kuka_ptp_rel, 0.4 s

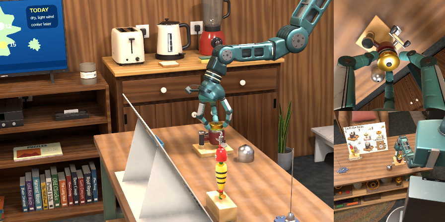R joints -22 26 64 6 -61 167, 517 184 106, -14 -10 -98, -82 -55 17, 49, tips 0 -34 152, 27 16 152, -29 17 153. Torso joints 835. Base. Camera 519 1997 697, 9 -95 -29, -100 -9 -3

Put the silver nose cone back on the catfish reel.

PTP_REL {A1 -0.44, A2 -2.36, A3 10.68, A4 4.93, A5 -8.05, A6 -8.93}
GRIP(83.8)
SET_thumb({thumb_x 0.0, thumb_y -15.6, thumb_z 0.1})
SET_index({index_x 14.8, index_y 8.6, index_z 0.1})
SET_middle({middle_x -15.2, middle_y 8.3, middle_z -1.1})
